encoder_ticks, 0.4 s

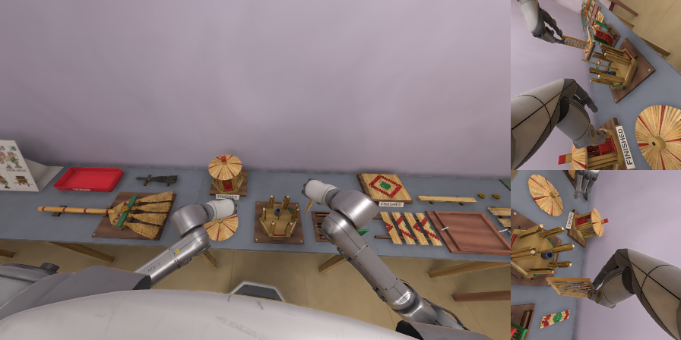R joints 5 30 -38 136 5 -74 -21, 502 -169 285, 52 -29 -80, 47 88 -2, 0, tips 17 42 134, 17 60 135, 7 49 68, -11 47 60. L joints -10 34 -39 130 3 -50 -28, 443 178 189, 55 19 -82, -37 93 -3, 25, tips 14 -22 134, 16 -80 135, 7 -47 80, -11 -43 71. Torso joints 942. Base. Camera 128 11 856, 62 9 -78, 14 -99 0
2104,2393,1618,3592,2100,1209,1808,0,17,42,134,17,60,135,7,49,68,-11,47,60,1935,2435,1602,3523,2086,1477,1732,25,14,-22,134,16,-80,135,7,-47,80,-11,-43,71,942,0,0,2048

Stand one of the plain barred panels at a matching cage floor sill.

2188,2449,1600,3642,2302,1213,1734,0,18,53,130,19,49,131,7,49,67,-11,46,61,1833,2477,1655,3523,2015,1585,1715,25,14,-22,134,16,-79,135,7,-47,80,-11,-43,71,942,0,0,2048
